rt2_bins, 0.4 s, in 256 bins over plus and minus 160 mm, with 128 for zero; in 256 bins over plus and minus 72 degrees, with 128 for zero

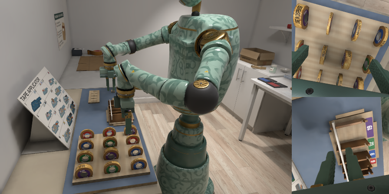R 456 -92 166, 0 0 -100, -100 -5 0, 20. L 399 276 170, 0 0 -100, -6 100 0, 110. Base. Camera 448 948 602, -16 -89 -43, -99 17 4

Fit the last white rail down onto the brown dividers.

0 126 110 149 128 128 128 209 128 128 128 128 128 128 0 128 128 128
